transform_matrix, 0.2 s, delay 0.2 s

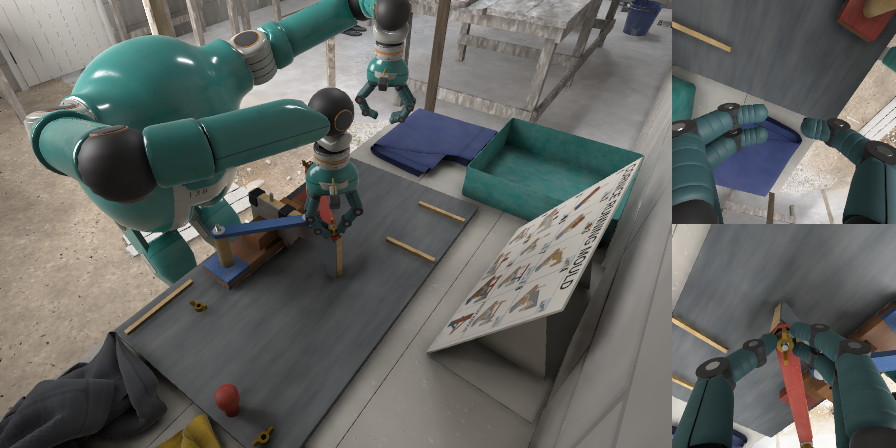R 514 -12 148, 0 -1 -100, -74 -68 1, 13, tips 0 -15 146, 12 14 147, -12 16 147. L 428 305 204, 0 -1 -100, -94 -35 1, 28, tips 0 24 129, 12 -22 131, -12 -22 131. Base. Camera 871 -473 686, -45 59 -67, 81 59 -2
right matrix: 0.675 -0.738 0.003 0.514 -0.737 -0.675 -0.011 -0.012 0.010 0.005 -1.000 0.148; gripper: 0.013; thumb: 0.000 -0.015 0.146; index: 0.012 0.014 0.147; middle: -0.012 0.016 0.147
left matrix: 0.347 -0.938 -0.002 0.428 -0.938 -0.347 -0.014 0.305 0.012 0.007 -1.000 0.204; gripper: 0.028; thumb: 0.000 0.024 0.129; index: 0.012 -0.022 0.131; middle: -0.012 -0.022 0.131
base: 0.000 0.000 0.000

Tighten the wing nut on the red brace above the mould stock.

right matrix: 0.656 -0.755 0.002 0.514 -0.755 -0.656 -0.010 -0.012 0.009 0.005 -1.000 0.148; gripper: 0.000; thumb: 0.000 0.008 0.134; index: 0.012 -0.004 0.138; middle: -0.012 -0.005 0.138
left matrix: 0.348 -0.938 -0.002 0.428 -0.938 -0.347 -0.014 0.305 0.012 0.007 -1.000 0.204; gripper: 0.029; thumb: 0.000 0.023 0.129
